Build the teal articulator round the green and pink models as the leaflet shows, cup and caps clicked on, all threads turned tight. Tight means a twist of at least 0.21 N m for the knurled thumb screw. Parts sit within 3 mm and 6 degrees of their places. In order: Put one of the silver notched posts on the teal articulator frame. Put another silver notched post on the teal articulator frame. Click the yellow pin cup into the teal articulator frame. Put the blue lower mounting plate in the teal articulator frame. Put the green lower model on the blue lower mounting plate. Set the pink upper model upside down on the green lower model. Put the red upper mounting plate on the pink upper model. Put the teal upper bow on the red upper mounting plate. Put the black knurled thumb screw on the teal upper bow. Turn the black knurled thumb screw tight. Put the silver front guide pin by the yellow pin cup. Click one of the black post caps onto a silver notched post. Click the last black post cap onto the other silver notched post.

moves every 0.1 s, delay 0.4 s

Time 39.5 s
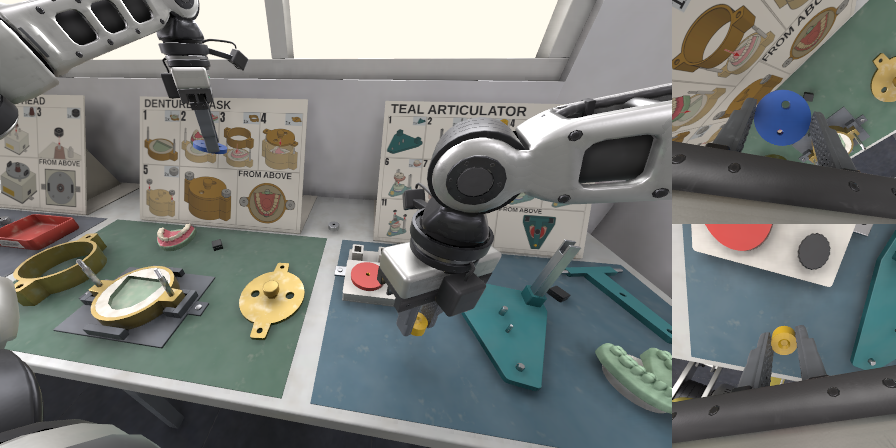C534 R532569292499600501595500530025e593495256 L439533368500600500540500408059e409504308

R530513491
R513519496500501499500
R504514499
hold
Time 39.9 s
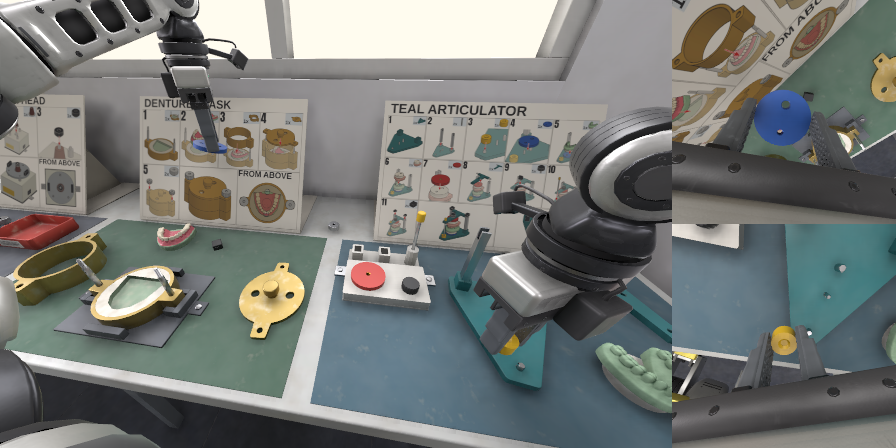C534 R554568285499600501597501524025e609498239 L439533368500600500540500408059e409504308

hold
hold
hold
R499502500
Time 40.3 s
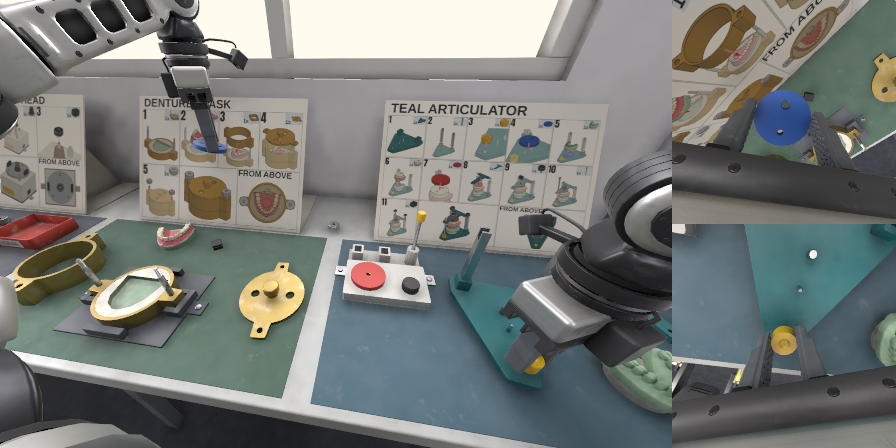C534 R558573284500600501597500523025e611501238 L439533368500600500540500408059e409504308

R499504500499501500500
R499505500
R500505501
R500505500
R500505500
hold
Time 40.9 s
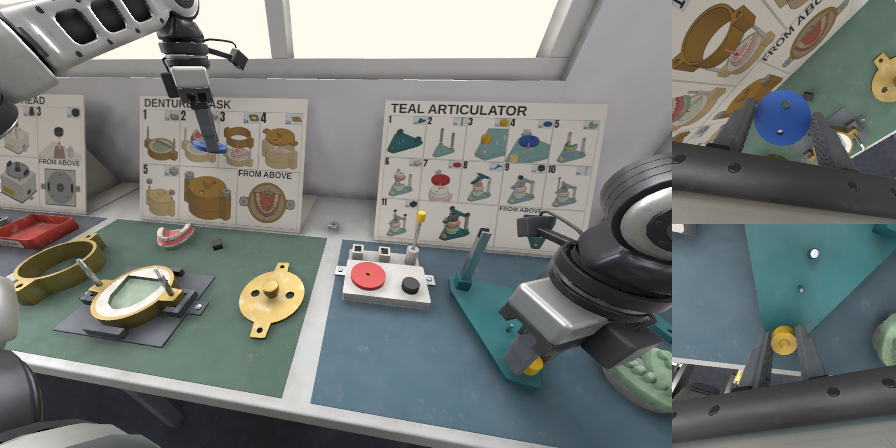C534 R558574284500600500598500522025e611501239 L439533368500600500540500408059e409504308

hold
hold
R500503500
R500506500
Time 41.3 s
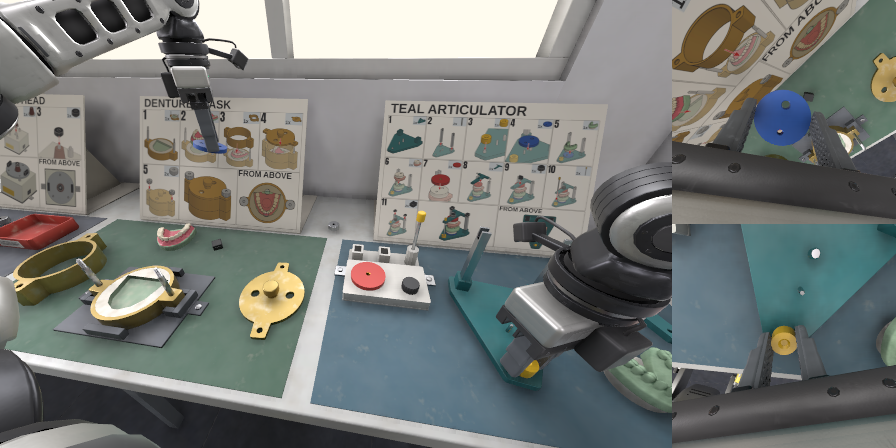C534 R558576284500600500598500522025e611502240 L439533368500600500540500408059e409504308

R500509500
R500511500
hold
R499509500
R499505500
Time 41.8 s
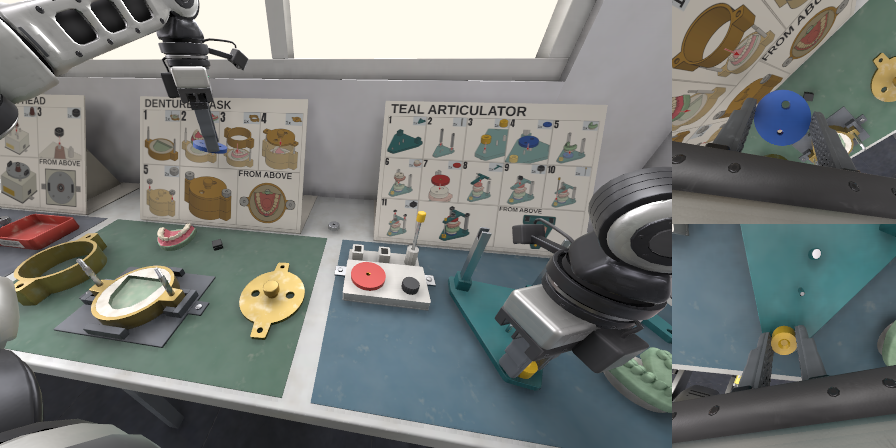C534 R558577284500600500598500522025e611502240 L439533368500600500540500408059e409504308

R499501500500500501500
R499500500
hold
hold
hold
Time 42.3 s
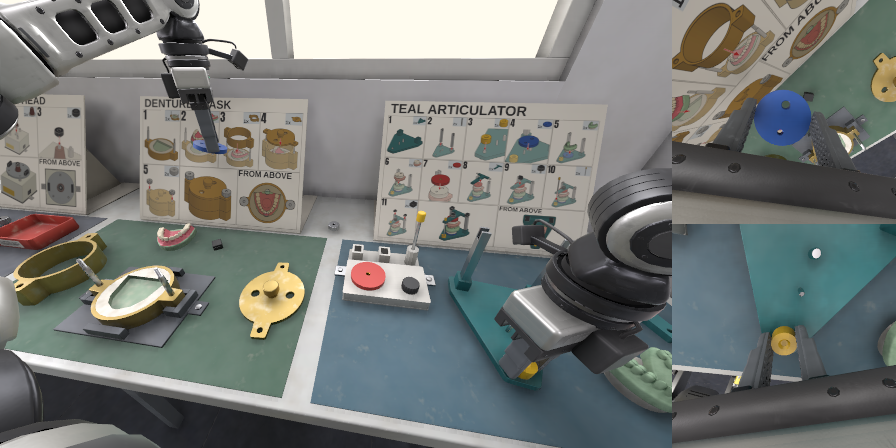C534 R558577284500600500598500522025e611502240 L439533368500600500540500408059e409504308

R499500500500500500514
hold
hold
hold
R501494500 L506502495500499500500
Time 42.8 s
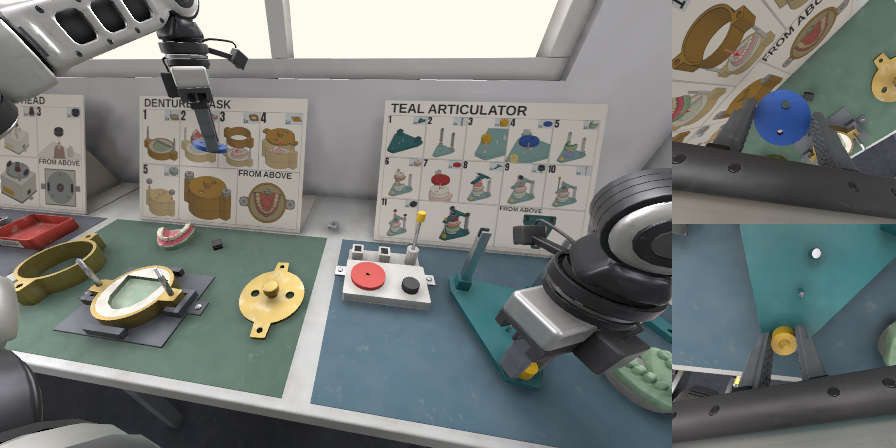C534 R558577284500600500598500522039e611502240 L439533368500600500540500408059e409504308

R501482500e499491493 L516505486501497500500
R509472500e502490485 L528507476502494499500
R525469500e509495475 L538510467503492499500
R539472500e514502469 L545513461503491499500
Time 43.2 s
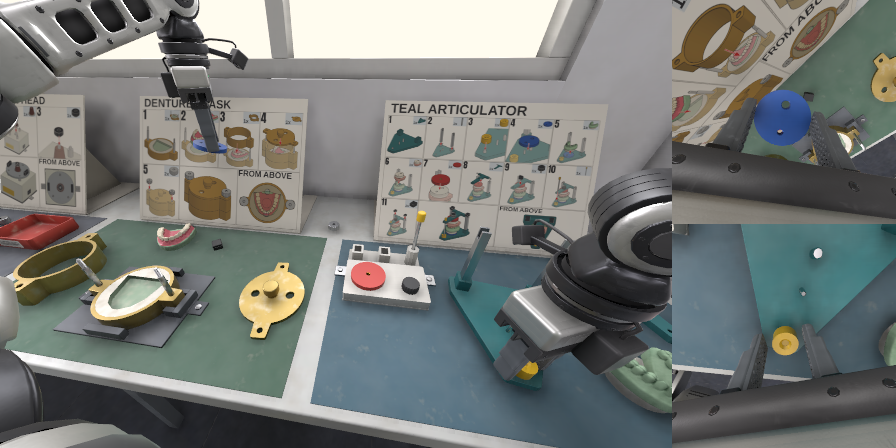C534 R558576284500600500598500522039e611502239 L440533367500600500541500409059e409504307

R547476500e515507468 L547513459502491498500
R551479500e513509470 L547513459502491497500
R553479500e511508473 L547513459503491497500
R550480499e508507479 L548514459503490498500
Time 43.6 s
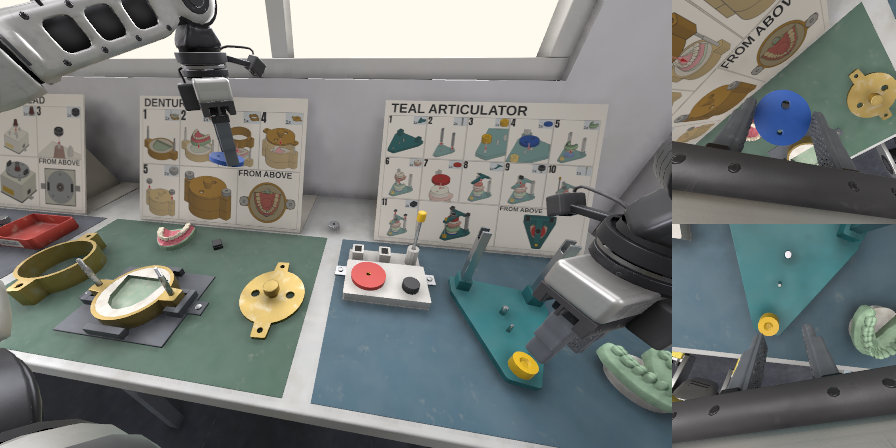C534 R567563284500600500598500522039e615500230 L456537354500600505550504414059e405505305

R545483500e505505484 L549514460502490498500
R536487500 L550514462502491497500
R525490500 L551514464502490497500e535479509
R514494500 L553515467503490497500e544476508
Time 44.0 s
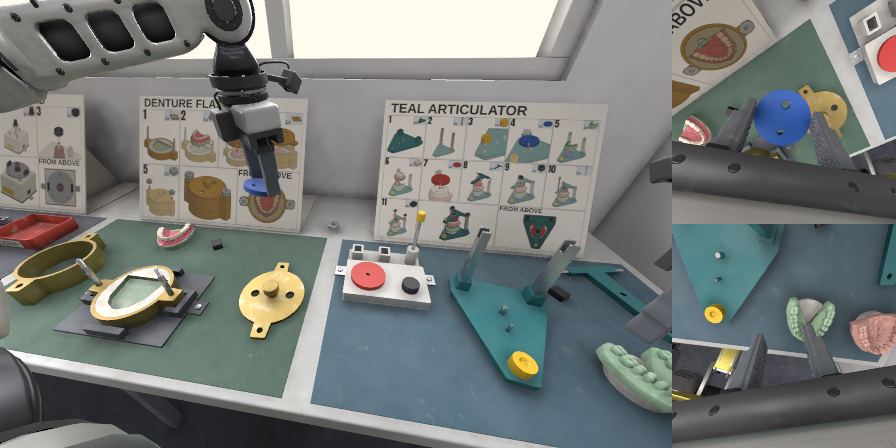C534 R589554283499600500598500522039e619504218 L476543336502599510562507422059e408502306

R506498500 L555516470503490497500e552478507
L557516474503489496500e558481506
L559516478503489496500e562485503
L561516481503489496500e565489499
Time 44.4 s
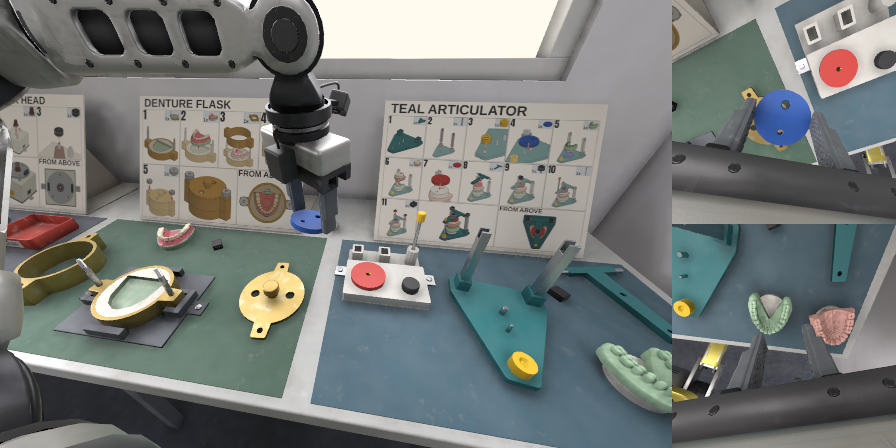C534 R601549283500600500598500522039e620505214 L497549320504599515573507432059e423493309

L562517484503488495500e566494495
L562516486503488495500e565499491
L562517487504489495500e564505487
L561517488504489495500e561510483
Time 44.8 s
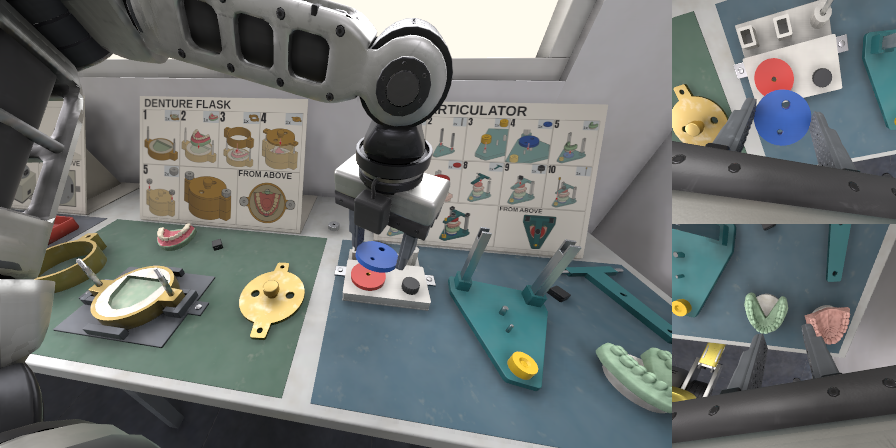C534 R601549283500600500598500522039e620505214 L522556310505598520584507446059e450486310

L559516488503490495500e556513481
L548516490502492496500e545514483
L532518494502495497500
L517515498502497498500
